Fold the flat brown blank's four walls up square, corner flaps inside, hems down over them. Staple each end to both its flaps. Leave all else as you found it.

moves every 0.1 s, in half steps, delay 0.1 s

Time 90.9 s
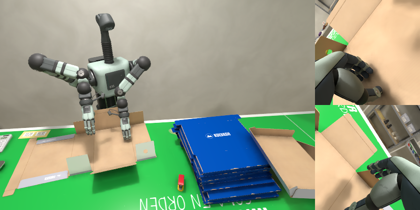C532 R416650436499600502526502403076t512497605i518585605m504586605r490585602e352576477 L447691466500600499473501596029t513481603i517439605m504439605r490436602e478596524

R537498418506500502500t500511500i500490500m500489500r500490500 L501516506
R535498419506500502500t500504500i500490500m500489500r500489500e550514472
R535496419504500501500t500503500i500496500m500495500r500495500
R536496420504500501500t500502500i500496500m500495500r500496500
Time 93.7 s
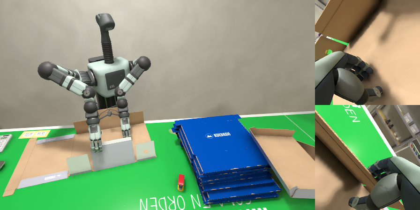C532 R423669426500600500526500403050t513508605i518570606m504571605r490571602e365583467 L447691466500600499473501596029t513481603i517440605m504439604r490436602e478596524

R489562556
R492564539
R493564527e517536477
R495546516
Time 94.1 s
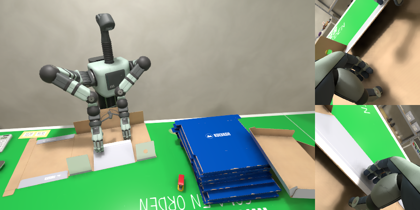C532 R421683437499600500526500403050t513508605i518570606m504571605r490571602e367587465 L447691466500600499473501596029t513481603i517440605m504440604r490436602e478596524

R500520507
R500504503
hold
L501514506
hold
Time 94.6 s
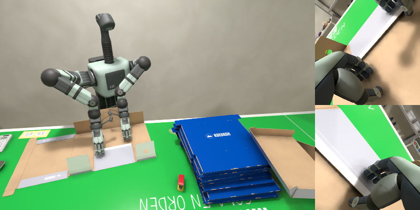C532 R420687439499600500526500403050t513508605i518570606m504571605r490571602e368590463 L447691466500600499473501596029t513481603i517440605m504440604r490436602e478596524

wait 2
R503494500
R505464489
R508432476
R512422459
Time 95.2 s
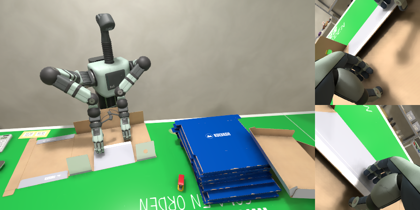C532 R421682437500600500526500403050t513508605i518570606m504571605r490571602e367589464 L447691466500600499473501596029t513481603i517440605m504440604r490436602e478596524

R516426445
R520438428
R523452420 L502508507i500497501
R523464425 L502474507t500506501i500494501m500494501r500497500
